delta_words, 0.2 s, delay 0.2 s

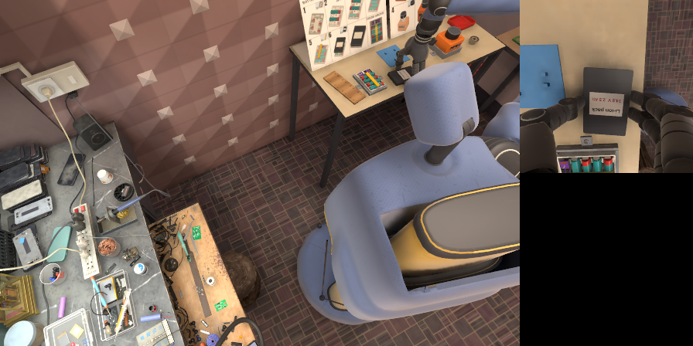R 584 1025 1020, 0 100 0, 33 0 -94, 71, tips 0 -47 176, 15 46 177, -15 46 176. Base. Camera 1849, -5 88 47, 100 6 0

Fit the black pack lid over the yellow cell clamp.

R left 5 up 36 near 1 tipaway 0 close 15t500530493i500476496m500475493 B500500500
